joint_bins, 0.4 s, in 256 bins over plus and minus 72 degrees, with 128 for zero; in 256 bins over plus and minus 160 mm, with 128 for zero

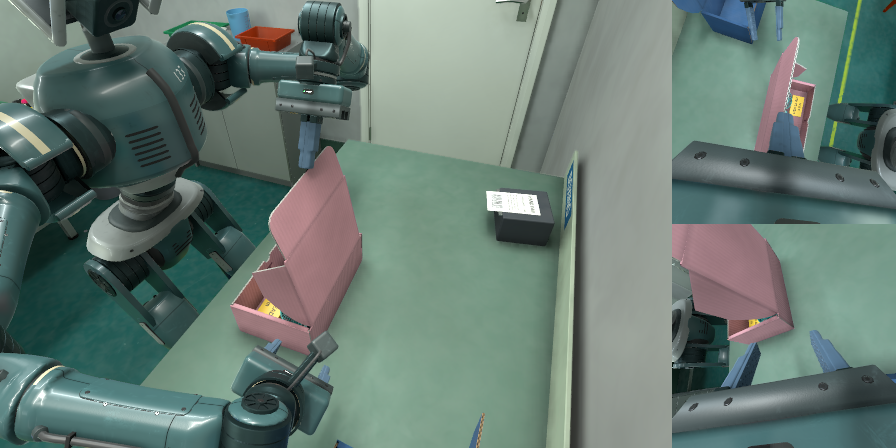R joints 81 49 -91 67 136 -85 -72, 497 -232 151, -26 70 -67, 94 3 -33, 70. L joints 82 28 -55 108 97 -92 -8, 404 8 330, 3 -50 -86, -100 -4 -1, 0. Torso joints 381. Base. Camera 700 -461 676, -35 66 -66, 90 42 -6

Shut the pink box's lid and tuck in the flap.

126 120 129 129 128 132 138 163 122 133 125 148 124 134 140 0 128 128 128 128
